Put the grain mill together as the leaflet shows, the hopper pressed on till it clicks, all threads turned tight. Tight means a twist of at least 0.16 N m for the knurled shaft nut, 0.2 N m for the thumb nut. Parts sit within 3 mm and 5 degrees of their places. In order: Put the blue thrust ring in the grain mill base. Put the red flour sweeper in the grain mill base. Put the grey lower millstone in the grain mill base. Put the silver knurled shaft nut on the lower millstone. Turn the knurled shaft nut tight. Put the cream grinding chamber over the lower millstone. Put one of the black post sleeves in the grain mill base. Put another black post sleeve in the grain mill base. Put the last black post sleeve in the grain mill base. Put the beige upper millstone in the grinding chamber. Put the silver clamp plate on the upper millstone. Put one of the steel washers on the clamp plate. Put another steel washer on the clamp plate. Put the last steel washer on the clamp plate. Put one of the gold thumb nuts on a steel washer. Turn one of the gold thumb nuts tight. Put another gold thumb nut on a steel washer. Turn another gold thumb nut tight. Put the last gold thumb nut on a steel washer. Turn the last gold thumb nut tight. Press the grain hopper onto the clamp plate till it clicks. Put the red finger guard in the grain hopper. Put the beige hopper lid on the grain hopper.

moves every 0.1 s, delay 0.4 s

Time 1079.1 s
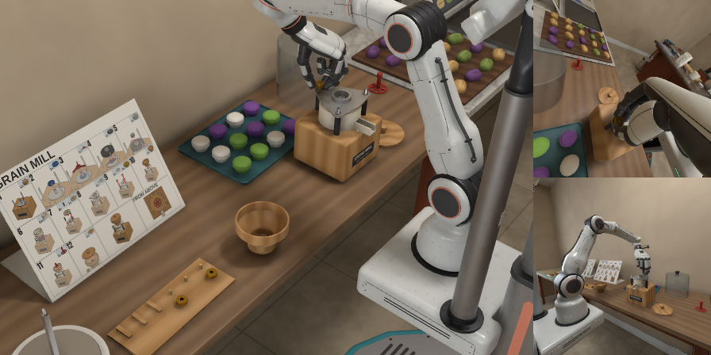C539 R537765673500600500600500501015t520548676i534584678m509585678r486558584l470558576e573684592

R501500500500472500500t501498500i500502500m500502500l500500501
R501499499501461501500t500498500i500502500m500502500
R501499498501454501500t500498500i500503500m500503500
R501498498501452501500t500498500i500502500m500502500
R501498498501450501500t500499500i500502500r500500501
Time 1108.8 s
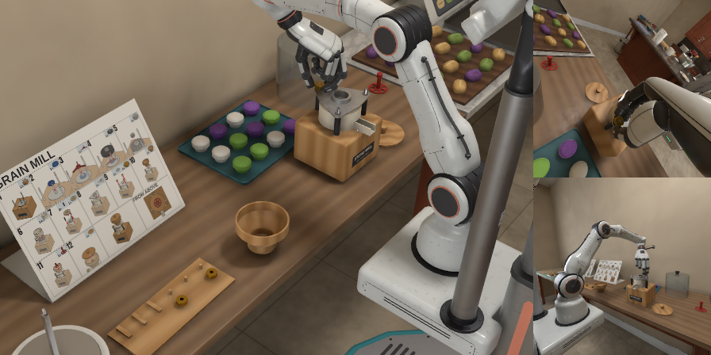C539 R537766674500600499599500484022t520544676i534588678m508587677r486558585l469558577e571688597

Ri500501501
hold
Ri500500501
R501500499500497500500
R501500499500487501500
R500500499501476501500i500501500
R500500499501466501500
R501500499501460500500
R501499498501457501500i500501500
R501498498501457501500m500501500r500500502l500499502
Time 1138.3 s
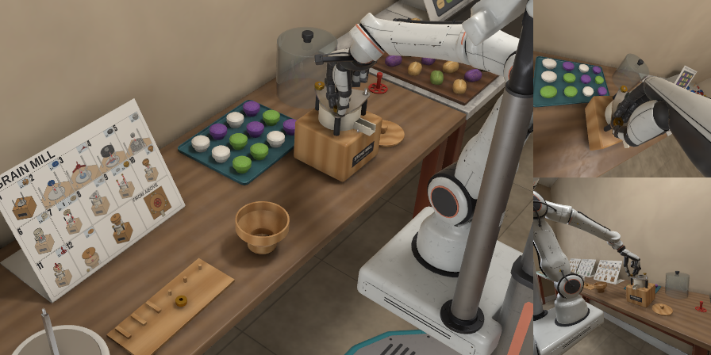C539 R548764645500600499495501600015t520545677i533582678m508581678r486561580l469560572e622673540

R501500500499552498500
R501501500498553498500
R501501500498552498500
R500501500498546499500
R500501499498539499500t503520494i499490497m500492497
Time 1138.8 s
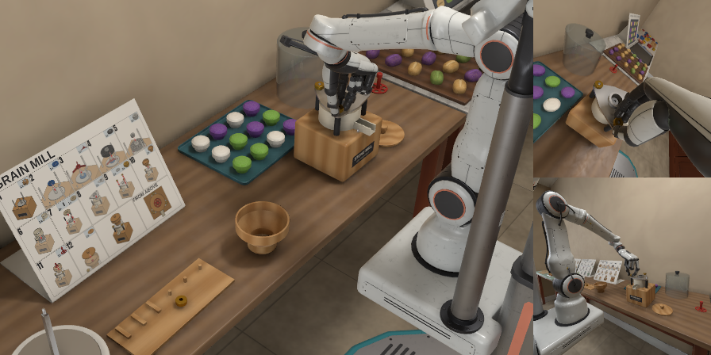C539 R548764645500600501572500570015t520545677i533582678m508581678r486561580l469560572e603670559

R501500499498525500500t502508498i499496499m500496499
Rt500499500i499500500m500500499
Rt500499500i499501500m500501500
Rt500499500i500502500m500502500
Rt501498500i500502500m500502500
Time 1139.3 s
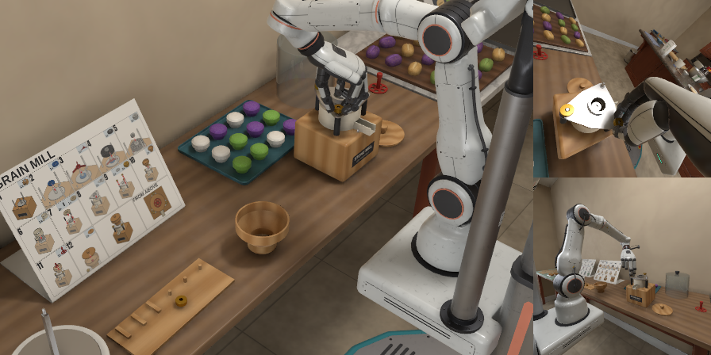C539 R548764645501600500600499498015t520545677i533582678m509582678r486561580l469560572e588673573

Rt501496500i500505500m500505500r500500501l500500501
Ri500506500m500506500r500500504l500500504
Rt501501500r500499506l501497507
Ri501502500r500495507l501496508
Rr500497508
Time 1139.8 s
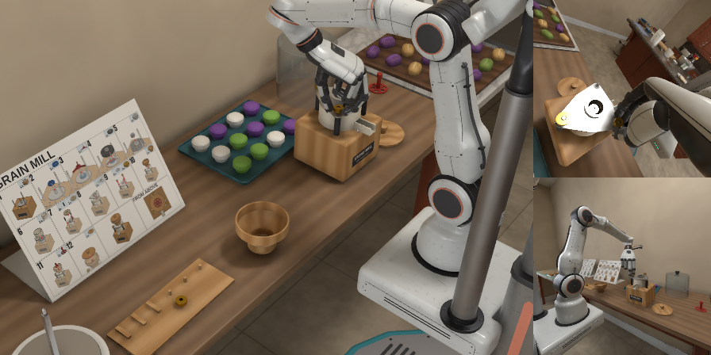C539 R548764645501600499599499490023t520541677i533586678m509585678r486561580l469560572e586674575

Rr500498506l500500502
Rt500501500r500500503l501500503
Rr500500503
hold
Rl500500501
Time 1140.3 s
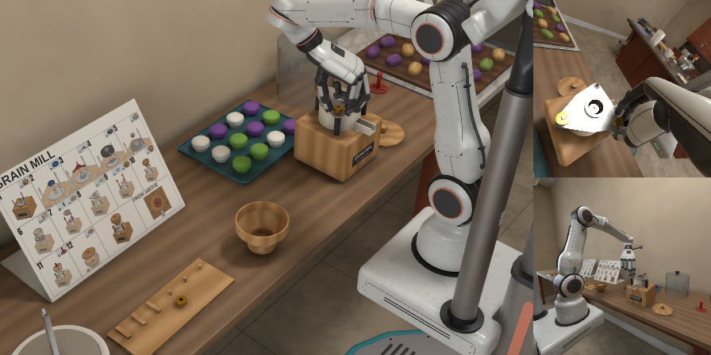C539 R548764645501600499599499490027t521542677i534590678m509590678r486557591l469556581e586674575

hold
R501500500
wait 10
R500499500500486500500
R499500500500471500500
R499500499500459501500
R500499499500451501500
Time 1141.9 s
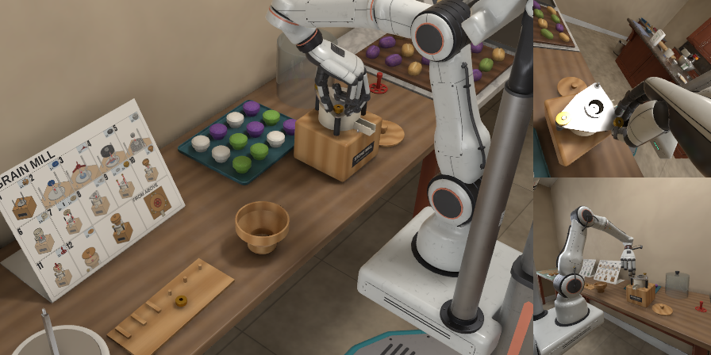C539 R548764645501600499599499490027t521542677i534590678m509590678r486557594l469556584e586674575

R501498499500447501500
R501498498501446502500
R501499498501447502500
R502499498501449502500t500504500i500497500m500497500
R501498499501456502500t500507500i500494500m500494500
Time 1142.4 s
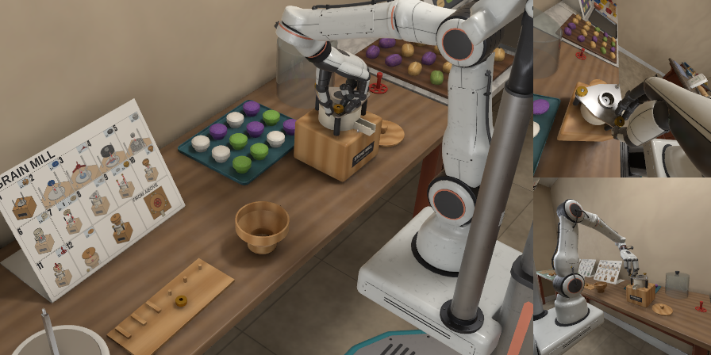C539 R548765645502600498579500562026t521542677i534590678m509590678r486557594l469556584e601670560

R502498500501467502500t500507500i500494500
R501498500501491502500t500502499i500494499m500498499
R500499500501514501500t500506498i499497499m500498499
R499500500501533500500t501514495i498494497m500494497r500501497l501500497
R499500500501545499500t503522493i498491497m500490496r500500496l501501496
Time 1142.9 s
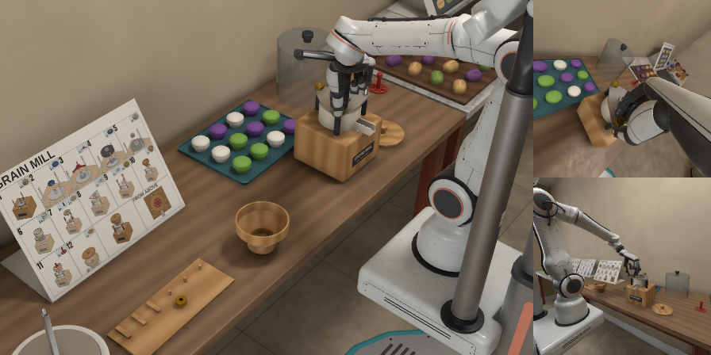C539 R548765645502600497509502600019t521546678i534587678m509586679r486557594l469556584e619671545

R499499501500552499500t503523493i498489497m500489496r500500496
R499499502500554498500i498489497r500500496l501501496
R500499502499554498500r500500496
R500499502499553498500r500500496l501501497
R500500502499549499500m499490495r499501496l500501497
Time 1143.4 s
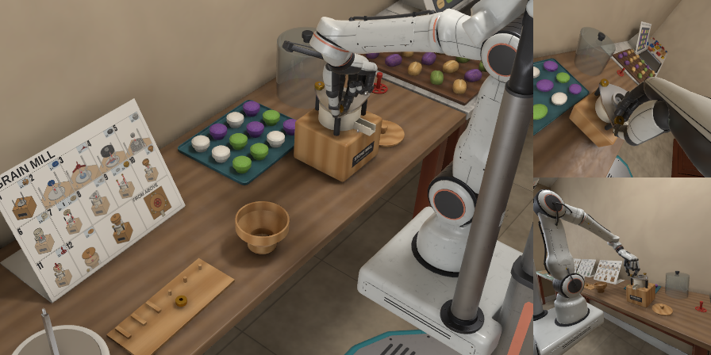C539 R548765645500600499562501579016t521548677i534585678m509585678r486557590l470557581e609670554

R500500502499542499500t503519494i498491497m499492496r500500497
R501499501499525499500t501508498i499496499m500496499r500499500l500499500
R501499501t500499500i500501500m501500500r500500502l500499502
R501499500499490500500t501498500m501501500
R501499500499475501500t501498500i500502500m500501500l501500501
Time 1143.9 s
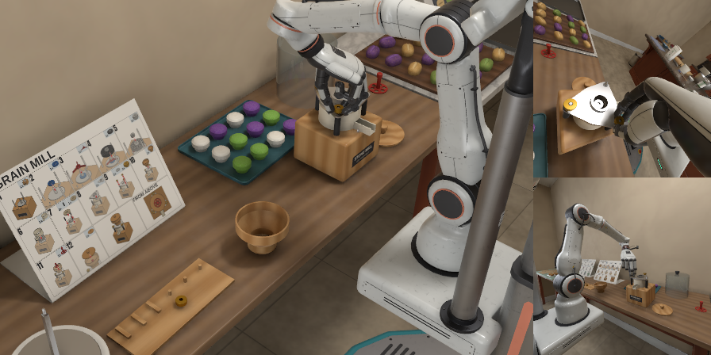C539 R547765645501600500600499504015t520548677i534585678m509585678r486558584l470558576e590673570

R501499499500461501500t501498500i500502500m500502500
R501499499500452501500t500496500i500504500m500504500r500500501l501500501
R501499498500448501500t500496500m500504499r500500503l500500502
R502498498500446502500t501498500m500502499r500501504l501498504
R502498498500447502500t501500500r499501504l501498504
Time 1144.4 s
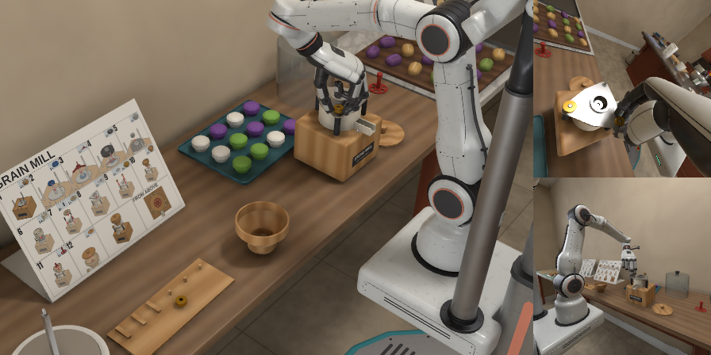C539 R548765645501600498597499524021t521545677i534587679m509588679r486557586l470557578e591672569

R502498499501448502500t501503500i500497500m500499500r499500505l500499505
R501499499501455502500t500507500i500493500m500495500
R502499499501465502500r500499502
R501499500501486502500t500506500i499493500m500495500
R501498500502510502500t500503499i499496499m500499500
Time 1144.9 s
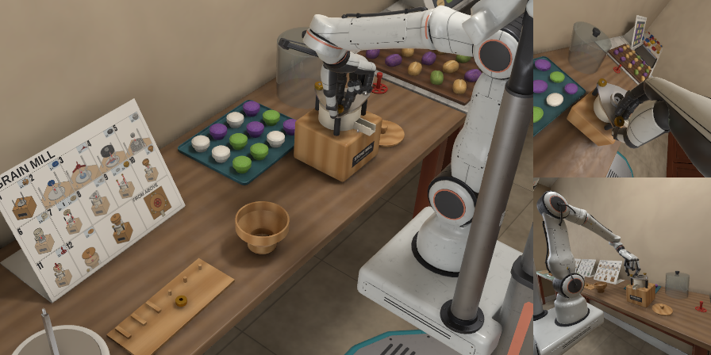C539 R548765645502600497533502594027t521542677i534590679m509591678r486558592l470555583e615671549

R500499500501530500500t501511496i498493497m499496498r500500497l501500498
R500500500500544499500t502519494i498490496m499492496r500500496l501501496
R499500501500551499500t502522493i498487496m499491496r500500496
R500499501500554499500i498487496r500500496l501501496
R500499502500554498500t503522493m500492497r500500496l501501496
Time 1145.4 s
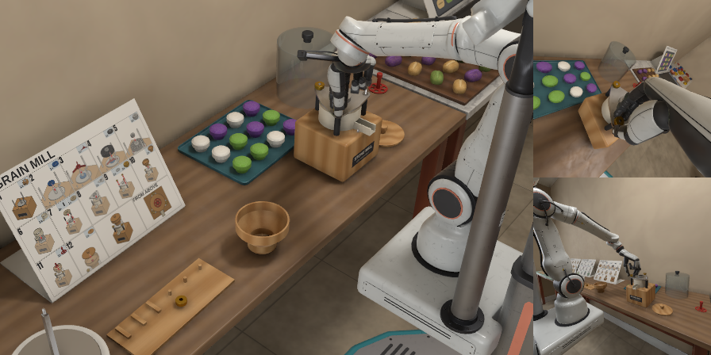C539 R548765645501600499524501597018t521547677i534585679m509587678r486557593l470555584e618671546

R500499502499555498500r500501496
R500499502499551498500t504522493r500501496l500501497
R501499502499543499500t504521494
R501499501499529499500t502510497i499494498m500496498r500500499l500500499
Rt500499500i500501500m500499500r500499502l501499502
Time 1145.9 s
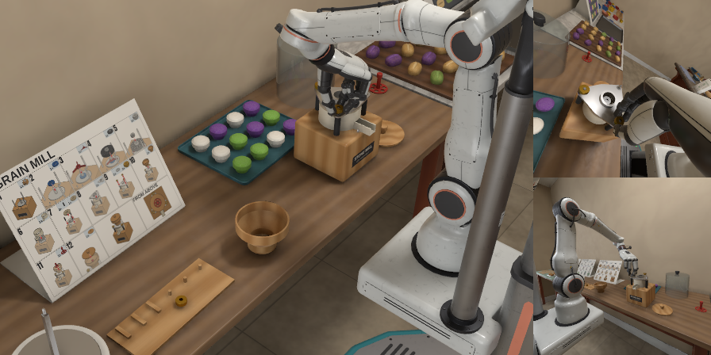C539 R548765645500600500591500543015t520548677i535584679m508585677r486557587l470557578e599670562

R501499500499494500500m500501500
R501499500499478501500t501498500i500502500m500501500
R501499500499464501500t501498500i500502500m500502500
R501499499500454501500t500497500i500503500m500503500
R501499498500448501500t500497500i499505500m500505500r500500503l500500502
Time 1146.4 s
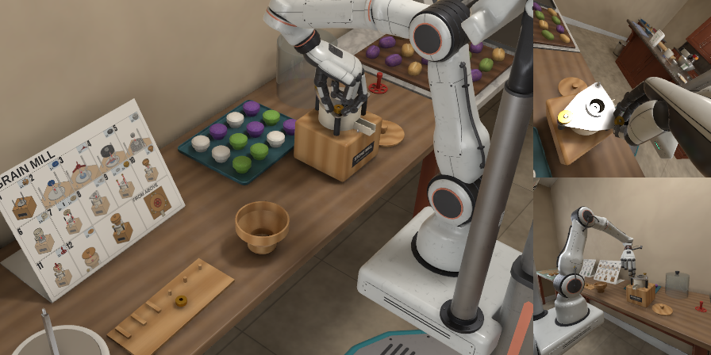C539 R547765645502600499600498491017t519547677i535585679m508586678r486557585l470557577e586674575

R502499498500447502500t501498500l500498503
R502499499500446502500i499502499m501501500r500500503l501498504
R502498499501448502500t501500500m501498500r500500503l501499503
R502498498501454502500t501506500i500493500m500495500r500501504l500500504
R502498499501462502500i500495500m500495500
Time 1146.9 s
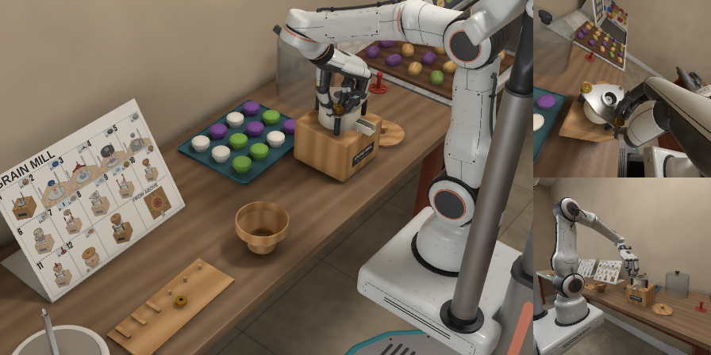C539 R547765645502600498577500564026t520543677i534590679m508591678r486557588l470557579e599670562

R501499500501481502500t500505500i500494500m500495500
R501499500501505501500t500500499i500499500m500495500
R500500500501527500500t500505498i499497499m500498499
R500500501501542500500t501513496i498494497m500495497r499500497l501501497
R499500501500550499500t502520494i498490496m499492496r499500496l501501496
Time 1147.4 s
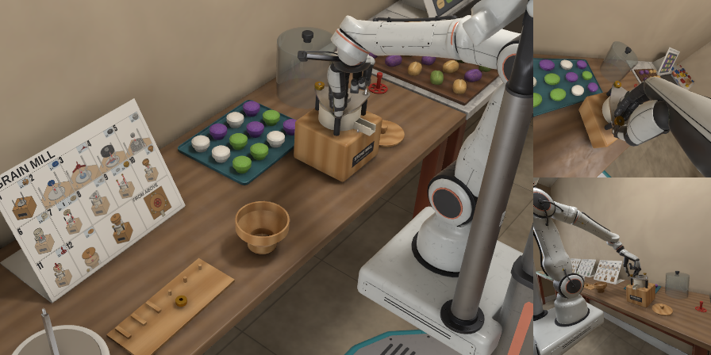C539 R548765645502600498503502600019t522546677i534586678m509587678r486557593l469555585e621672542

R499500501500554498500t503523493i498489496m499491496r500500496
R499500501500554498500r500500496l501501496
R500500501499555498500r500501496
R500500502499552499500r500501496l501501497
R500500502499545499500r500501496l500501497
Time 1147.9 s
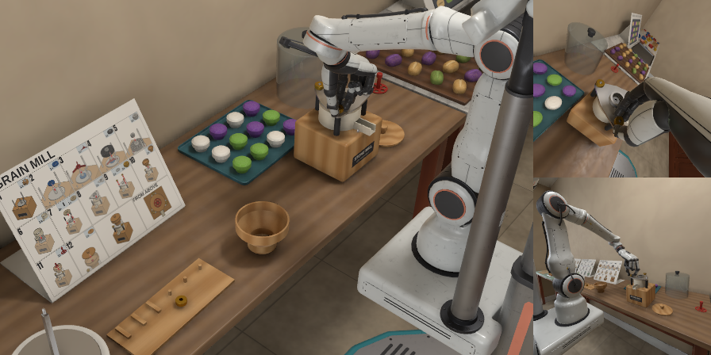C539 R548765645500600499571500571016t520548676i534585678m508585677r486557590l470556581e606670557

R501499501499532499500t503511497i499494498m500495498r500500499l500500499
R501500501499516499500t501501500i500499500m500499500r500500502l500499502
R501499500499504500500t500499500i500501500m500501500
R501499500t501498500i500502500m500501500
Rt501498500i500502500m500502500
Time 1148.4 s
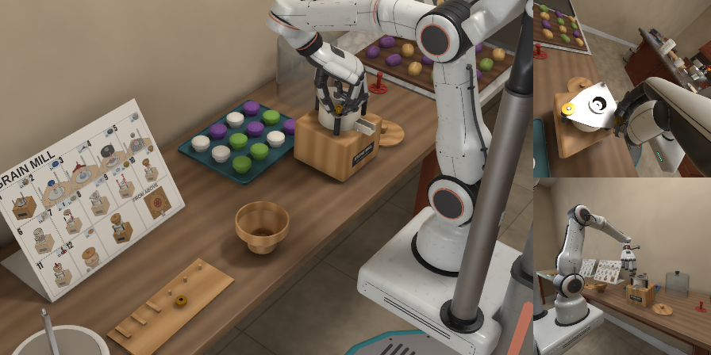C539 R547765645501600500600499497015t520548676i534585678m508585677r486558584l470558577e588673572

Rt501498500i500502500
Rm500502500
hold
Rt500499500r500499502l501500502
Rt501499500i500501500r500500503l500500502
Rr500500503l500500502
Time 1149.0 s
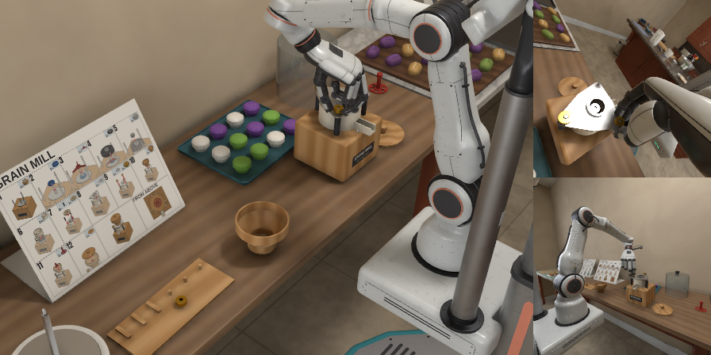C539 R547765645501600499599498490023t520544676i534589678m508589678r486558587l470557579e586675576

Rm500501500r500500503l500500502
Rr499500503l500500502
Rr499500503l500500502
R501500499500496500500
R501500499500484500500l501499501
R501499499500470501500l501499501
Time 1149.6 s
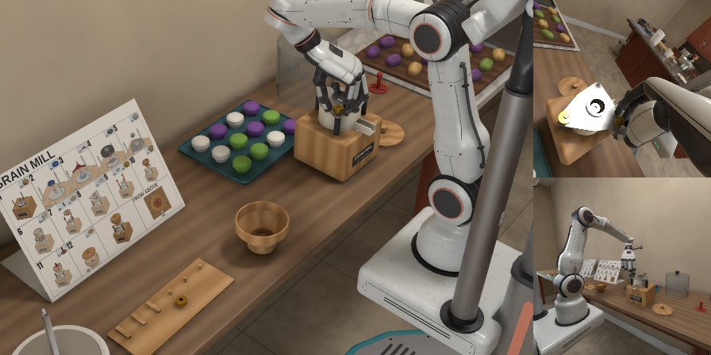C539 R547765645501600499599498490025t521543676i534590678m508590678r486558592l469556582e586675576

R501498498500457501500
R501498498500449501500
R502499498500446501500
R502499499500447502500
R501498499500448502500
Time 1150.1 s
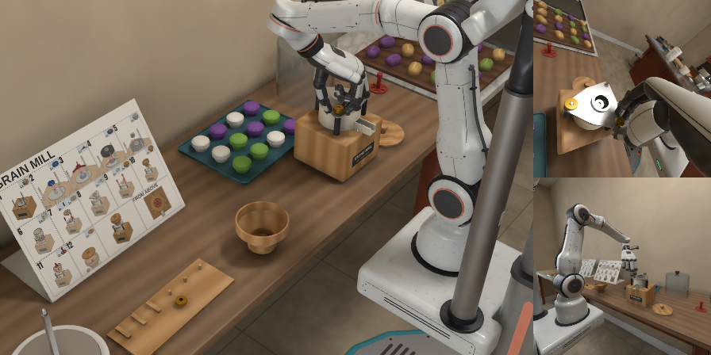C539 R547765645501600498595499530025t521543676i534590678m508590678r485557593l470556584e593672567

R501498499501450502500t500503500i499497500m501497500
R502498499502458502500t500504500i499495500m501495500
R502498499502471502500t500504500m500495500
R501499500501495502500t500504500i501500500m500495500
R500499500501518501500t500504499i500497499m500498499
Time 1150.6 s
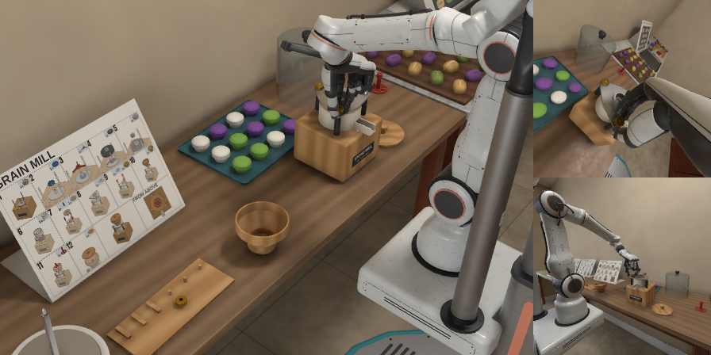C539 R548765645502600497527502596024t521544676i534589678m509590678r485557593l470555584e616671547

R499500500501536500500t501511496i499493497m500495497r500500497l501501497
R499500501500547499500t502519494i498489497m499491496r500500496l501501496
R499500501500552498500t503519494m499490496r500500496
R499499501500554498500t503520494i498490497r500500496l501501496
R499500501499555498500r500501496
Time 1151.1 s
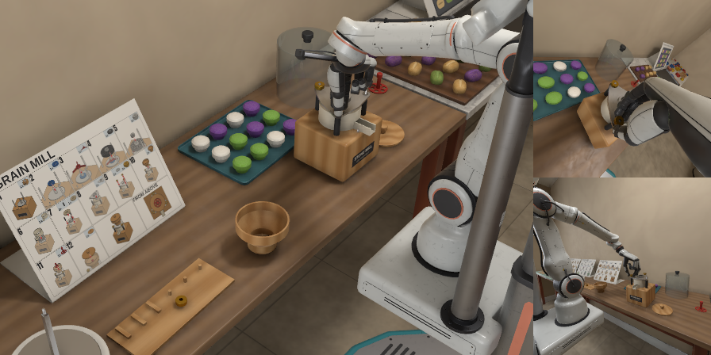C539 R548765645500600499531501595017t521547676i534586678m509586678r485557593l470556584e617671547

R500500502499553499500r500501496l500501497
R500500502499547499500i498490497r500501496l500501497
R500500501499539499500t503515496i498492498m500493497
R500499501499522499500t501505499i499497499m500498499r500500501l501500501
R501499501499505500500t500499500i500500499m500501500
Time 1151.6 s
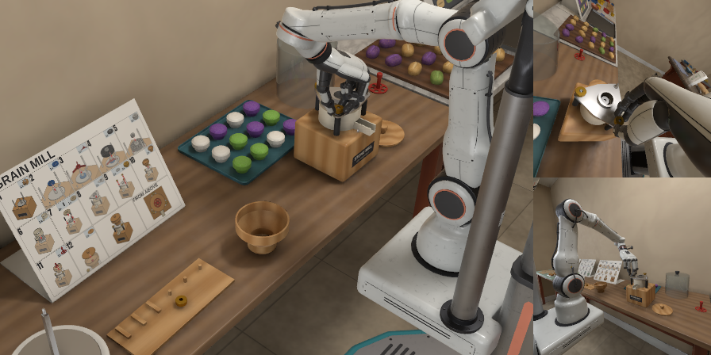C539 R548765645500600500597500526015t520548676i534585678m509585678r486558586l470558578e593672567

R501500500499487500500t500499500i500501500m500501500r500500502
R501500500499473501500t500498500i500502500m500501500
R501499499499460501500t500498500i500502500m500502500
R502498499500450501500t500497500i500502500m500502500
R502498498501447501500m500502499
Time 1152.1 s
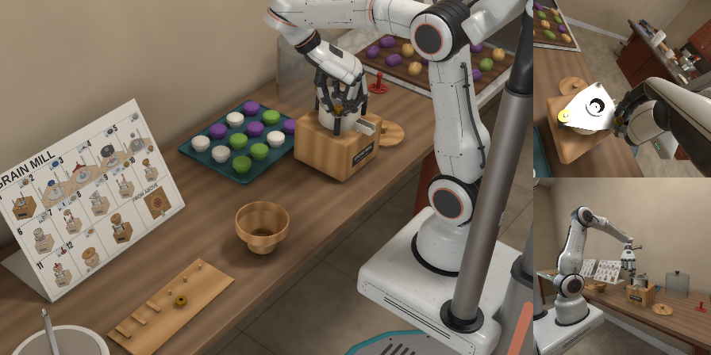C539 R547765645501600499600499494018t520547676i534586678m509587678r486558586l470558577e586674575

R501499498501447502500t501499500r500499502l500499502
R501499499500447502500i500501500m500501500r500500503l500498504
R502498499500450502500t501502500i500498500m500499500r500499507l500498507
R502498499501457502500t501505500i500495500m500496500
R502498499502467502500
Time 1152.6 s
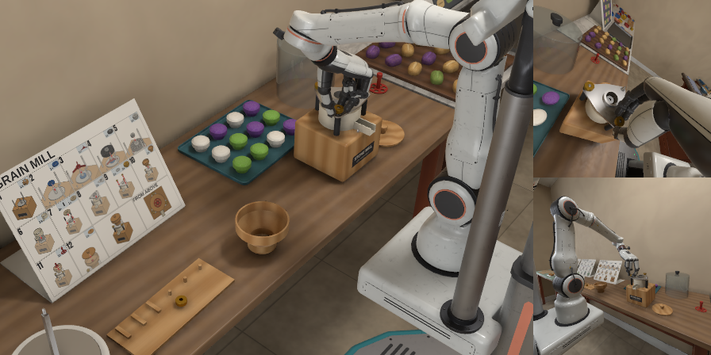C539 R548765645502600498571500570025t520543676i534589678m509589678r486558586l470558578e601670560

R501498500502491502500t500504500i500494500m500496500
R501499500501515501500i499497499m500499500l501500500
R500500500500534500500t501510497i498494498m500496498r500501497l501500497
R499500500500546499500t502518494i498491496m500493496r500500496
R499500501500551499500t503520493i498489496m500491496r500500496l501501496
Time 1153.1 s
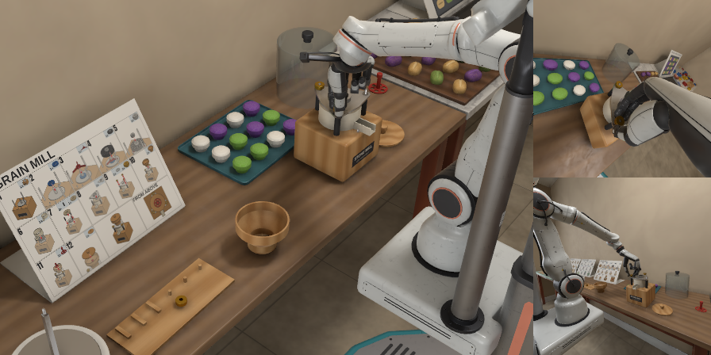C539 R548765645502600498504502600019t521547677i534586679m509587678r486557594l469556585e621672542

R500500501500554498500t503520493i498488496m499491496r500500496l501501496
R500499502500555498500r500500496
R500499502499555498500r500501496l500501497
R500499502499549499500m500492497r499501496l500501497
R501499501499541499500t503517495i498490497m500493498
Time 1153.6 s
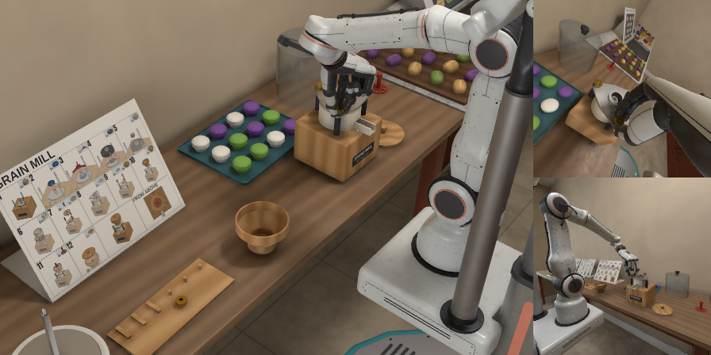C539 R548765645500600500576500565015t521548676i534585678m509585677r486557589l470556580e604670558

R501499501499526499500t501507498i499496499m500497499r500499500l501499500
Rt500499500i500501500m500500499r501499502l500499502
R501499500499490500500m500501500
R501499500499475501500t501498500i500502500m500501500
R501499499499462501500t501498500i500502500m500502500
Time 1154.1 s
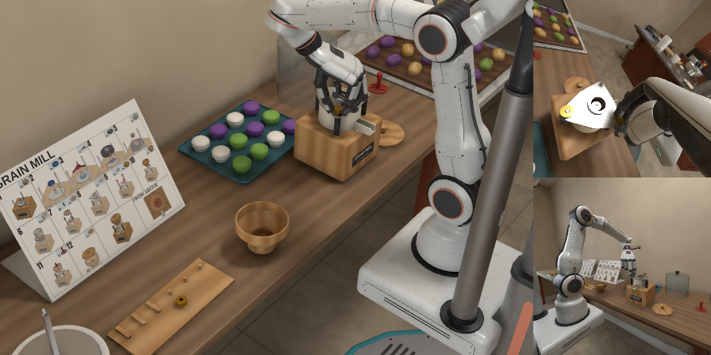C539 R547765645501600500600498491016t520548676i534585678m508586678r486557584l470557576e586674575

R502499499500452501500t500498500i500502500l501500500
R502499498500448501500m500502500
R502499498500447502500m500501500
R501499498501448502500m500499500
R502498498501448502500t501500501i499498500m501500501r499500507l500499507
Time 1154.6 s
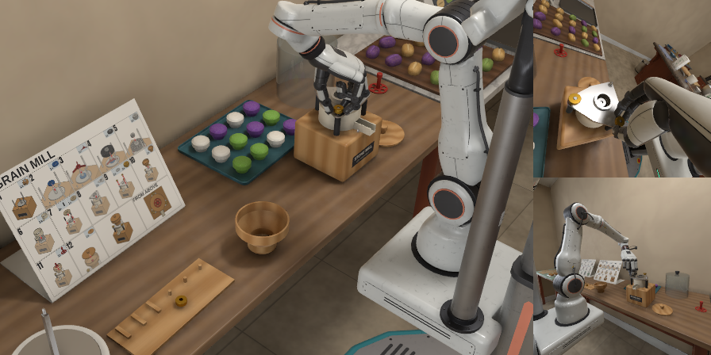C539 R547765645502600498590499543022t521545676i535588678m508588677r487557586l470557578e595671565

R502498499501455502500t501504501i499494500m501496501r499500508
R502498500501465502500t501505500m501496500
R501499500501485502500t500506500i500499500m500494500
R501499500501510501500t500504499i499497499m500498499
R500500500501531500500t501512496i499492497m499495497r500501497l501500497
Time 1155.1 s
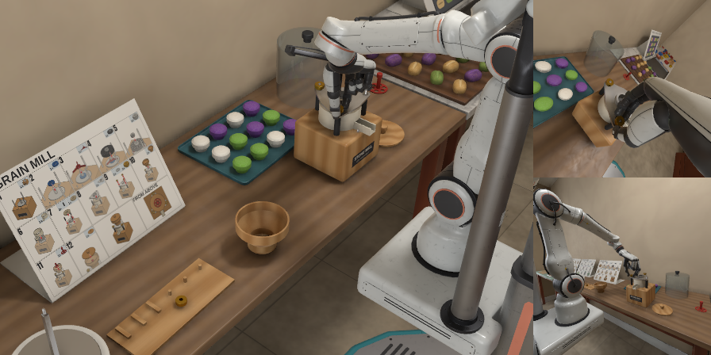C539 R548765645502600498518502598021t521545677i534587679m509588678r486557592l470556584e618671545

R499500500500544500500t502520493i498488496m499491495r500500496l501500496
R499500501500551499500t502523493i498487496m499490496r500500496
R499500501500554498500r500500496l501501496
R499499501500554498500t503522493r500500496
R500500502499554498500r500501496l501501497
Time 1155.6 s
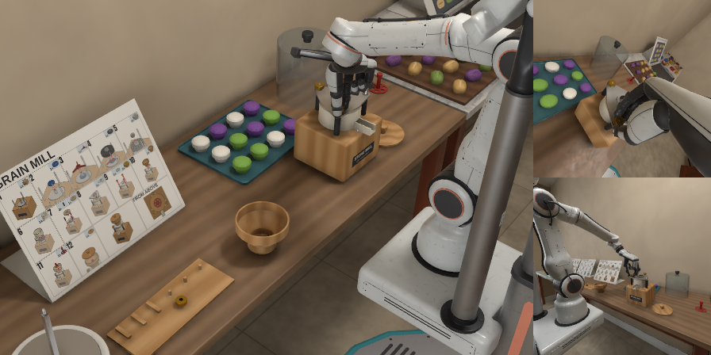C539 R548765645500600499541501591016t521548677i534585678m508585677r486557591l470556582e615671549

R500500502499551499500t504521493r500501496l500501497
R501500501499543499500t504520493
R501500501499530499500t502510497i499494498m500496498r500500499l500500499
Rt500499500i500501500m500501500r500499502l500499502
hold
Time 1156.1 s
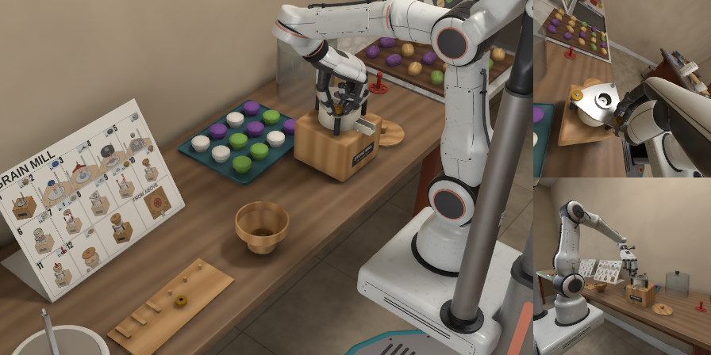C539 R547765645501600500599499516015t520549677i535584678m508585678r486558585l470557577e590672570

R501499500t500499500i500502500m500501500
Rt500498500i500502500m500502500
Rt501497500i500503500m500503500l501500500
Rt501496500i499504500m500505500r500500503l501500502
Rt501498500m501504500r499501505l501498504
Rt501499500m501501500r499501505
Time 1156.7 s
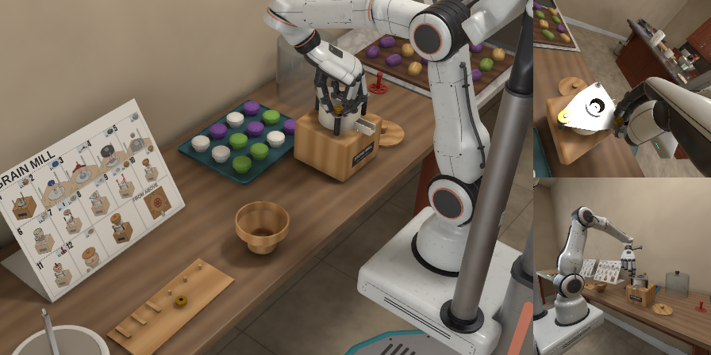C539 R547765645502600499599498490019t519546677i535587679m508586678r487557586l469557578e586674575

Rr500500503l500500502
Rt501500500i500499499r500500503l500500502
Rl500500502
hold
hold
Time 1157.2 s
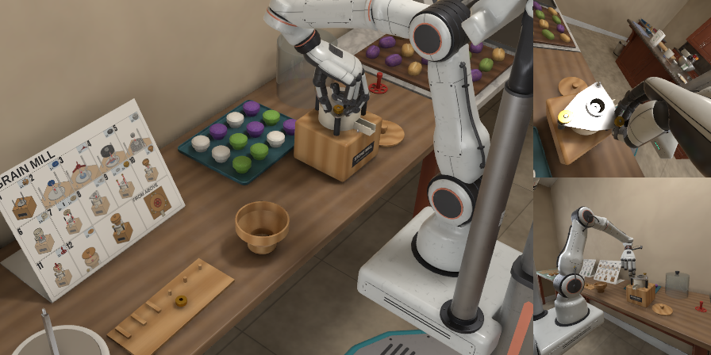C539 R547765645502600499599498490027t521542677i534590678m509591678r486557592l470555583e586675576

R501500500500487501500
R501500499500472501500
R501499498500459501500
R501498498500450501500
R502498498500447501500
R502498499500446501500
R502499499501447501500
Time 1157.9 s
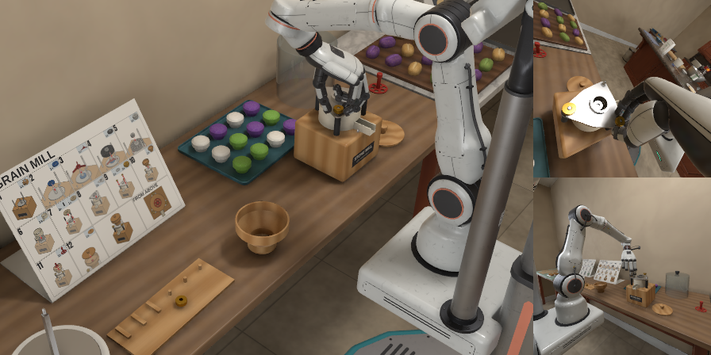C539 R547765645501600499598499518026t521542677i534590678m509590678r486557593l470555584e592672568

R502499499501449502500t500503500i500499500m500498500
R501499498501457502500t500505500i500496500m500495500
R501498499501468502500t500505500m500495500
R501498500501490502500t500505500i500496500m500495500
R501499500501514501500t500503499i499500500m500498499
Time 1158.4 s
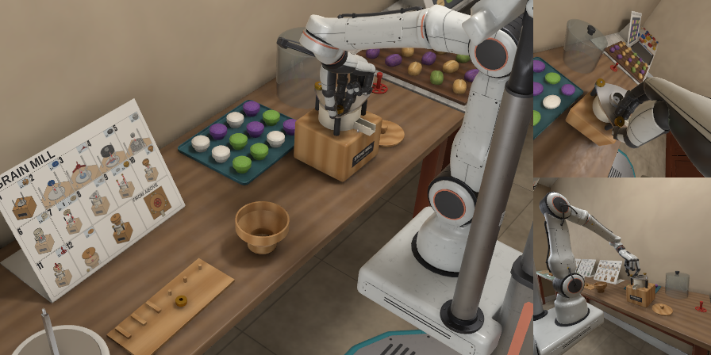C539 R548765645502600497539502592026t521543677i534590678m509590678r486557594l470555584e616671548

R499500500501534500500t501511496i499496498m500495497r500500497l501501498
R499500501501546499500t502518494i498492497m499492496r500500496l501501496
R499499502500551498500t502520493i498490497m499490496r500500496
R499499502500554498500r500500496l501501496
R499499502500555498500t502520494m500492497r500500496l501501497
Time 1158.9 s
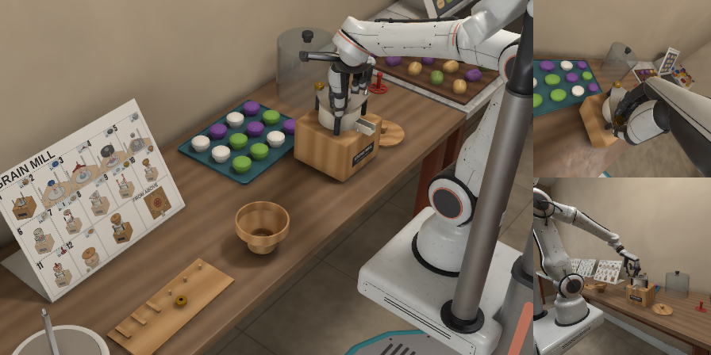C539 R548765645501600498513502599019t521547677i534587678m509586679r486557594l470555584e620672543

R500499502499553498500t503520494r500501496l501501497
R500499502499548499500r500501496l500501497
R501499502499541499500t502517495i499492498m500493497
R501499501499525499500t501507498i499496499m500497499r500499500l500499500
R501499501499508500500t500499500i499500500m500500499r500499502l500499502
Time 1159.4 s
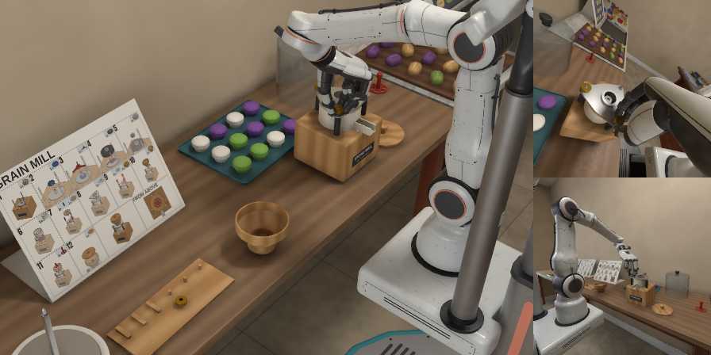C539 R547765645501600500592499538016t521549676i534586678m508585678r486557587l470557578e593672567

R502499500499490500500t500499500i500501500m500501500
R501499500499475501500t500498500i500502500m500501500l501500501
R501499499500462501500t500498500i500503500m500502500
R502499499500452501500m500502500
R501499498500447501500i500500499
